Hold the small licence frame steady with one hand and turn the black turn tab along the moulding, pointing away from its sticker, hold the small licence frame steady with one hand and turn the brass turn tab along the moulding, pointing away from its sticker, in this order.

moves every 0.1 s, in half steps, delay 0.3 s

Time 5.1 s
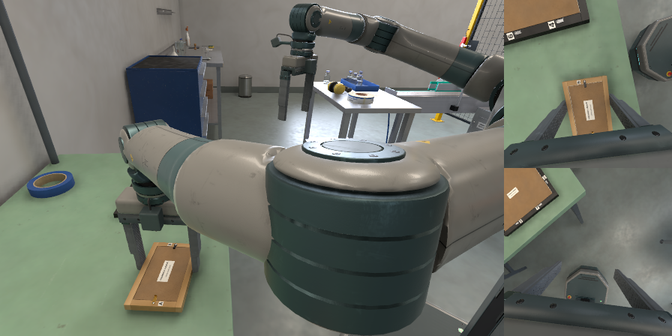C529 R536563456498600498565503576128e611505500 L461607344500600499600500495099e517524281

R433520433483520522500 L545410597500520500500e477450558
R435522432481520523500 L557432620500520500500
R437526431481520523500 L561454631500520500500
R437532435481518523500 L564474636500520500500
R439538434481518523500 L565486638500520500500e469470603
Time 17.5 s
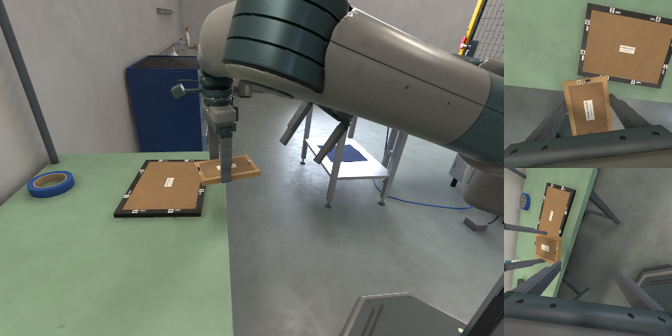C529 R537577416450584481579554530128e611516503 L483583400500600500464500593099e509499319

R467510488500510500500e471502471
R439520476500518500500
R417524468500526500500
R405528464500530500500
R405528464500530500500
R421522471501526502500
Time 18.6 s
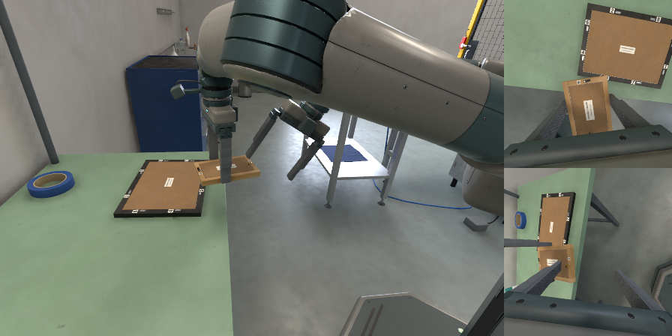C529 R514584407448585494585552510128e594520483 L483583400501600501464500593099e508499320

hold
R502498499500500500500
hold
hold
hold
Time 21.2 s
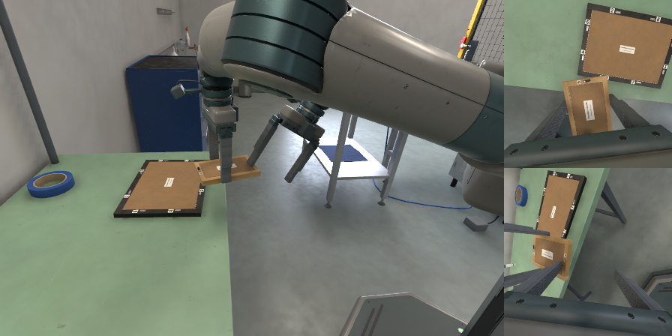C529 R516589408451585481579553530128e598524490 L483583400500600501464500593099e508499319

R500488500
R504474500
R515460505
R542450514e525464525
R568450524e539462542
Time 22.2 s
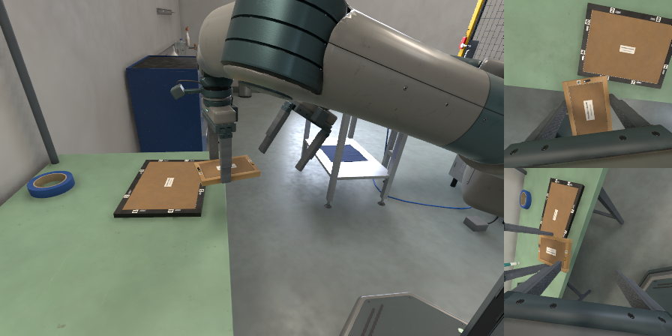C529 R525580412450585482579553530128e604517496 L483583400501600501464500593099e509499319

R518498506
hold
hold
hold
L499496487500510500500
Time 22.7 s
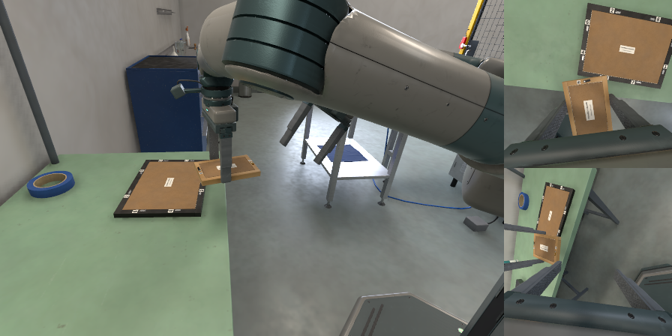C529 R537578416450585482579553530128e611515503 L483583400501600501464500593099e509500319

L492496472500522500500
L484496451500540500500e501510464
L478496434500554500500e503516451
L470496415500570500500e506520438
L465496400498582501500e511528426
L458496389498590501500e513530422
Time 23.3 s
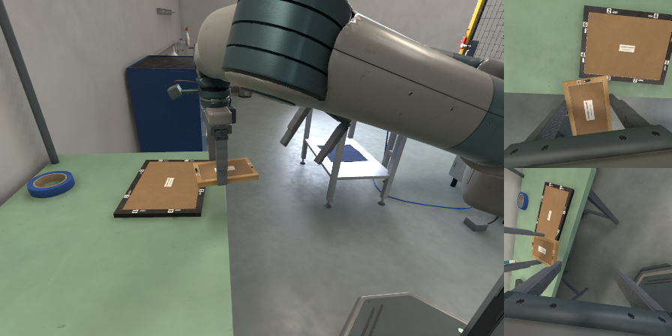C529 R537578416451585482580553530128e611514503 L481583396501600501475500597099e509501316

L458498385498592501500e516534422
R503496501 L456504386500594500500e518534426
R503498501 L457510388500594500500
L458522389498596501500
L462536395498596501500
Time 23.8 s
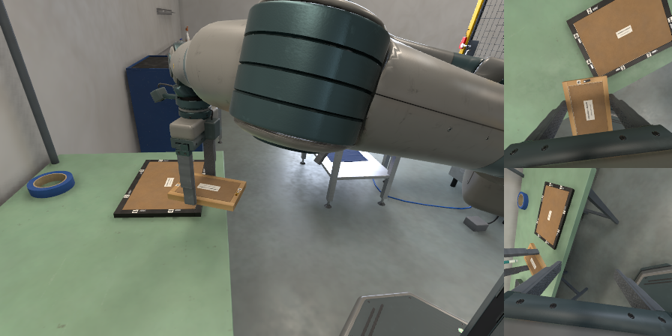C529 R537578416451585482580553530128e611514503 L473583375501600500533500594099e512506299

L466560406498596501500
L473578421498594501500e510540466
L480586444498586501500e503538482
L489584467499576503500e498542492
L497568483501558502500
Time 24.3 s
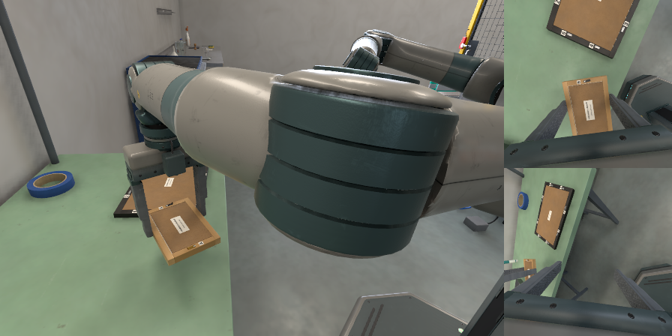C529 R537577416451585482580553530128e611514503 L464589352501600500586499550099e516515285

L500550493501540502500
L501530497500522500500
L503520501500510500500
L503514501
L503508501
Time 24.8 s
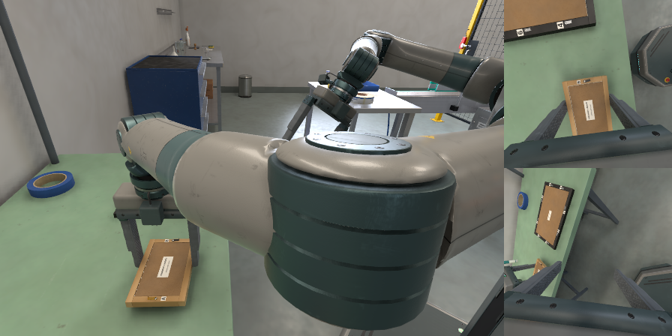C529 R537578416451585482580553530128e611514503 L461606344500600500600500501099e517523281

hold
hold
L503498501
hold
hold
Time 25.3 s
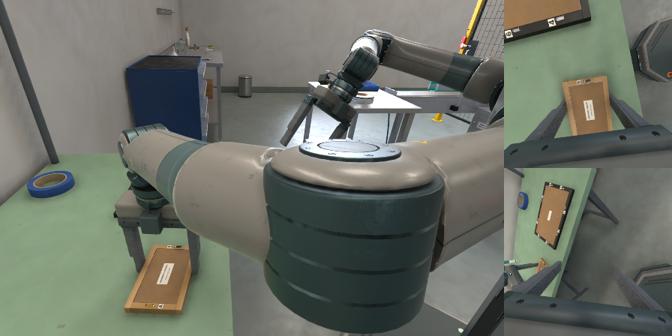C529 R537578416451585482580553530128e611514503 L461610344500600499600500496099e516524282

L504498500500500500529
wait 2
L503498501
L503486501
L503468501
L503438501
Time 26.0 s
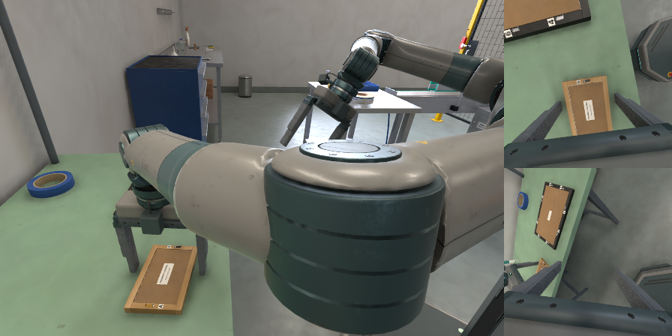C529 R537578416451585482580553530128e611514503 L461610344500600499600500496128e516524281

L503408501
L503386501e504468500
L503378501e505460501
L503388501
L503412501
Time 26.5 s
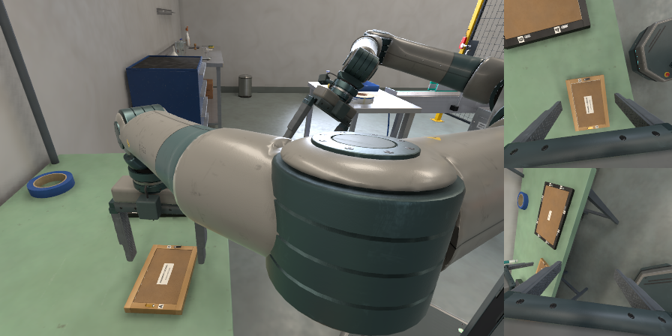C529 R537578416451585482580553530128e611514503 L461599344500600500600500496128e517523281

L502444499
L502472499
hold
hold
hold
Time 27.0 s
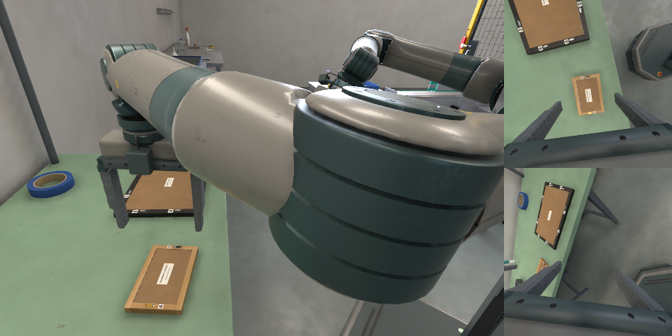C529 R537578416451585482580553530128e611514503 L461580344500600500600500496128e518516281

hold
hold
hold
hold
hold
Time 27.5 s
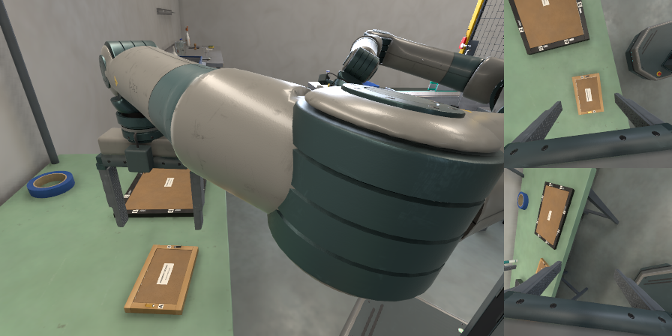C529 R537578416451585482580553530128e611514503 L461580344500600499600500496128e518516281

hold
hold
hold
hold
hold
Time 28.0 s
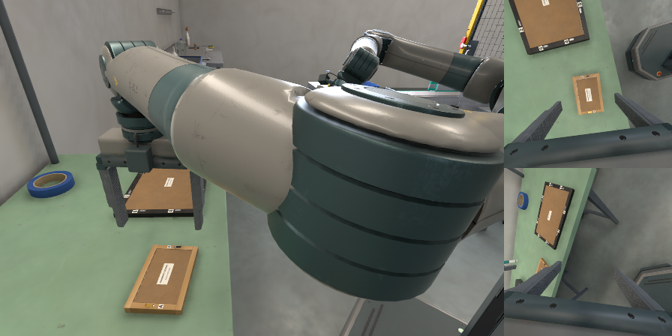C529 R537578416451585482580553530128e611514503 L461580344500600499600500496128e518516281

done
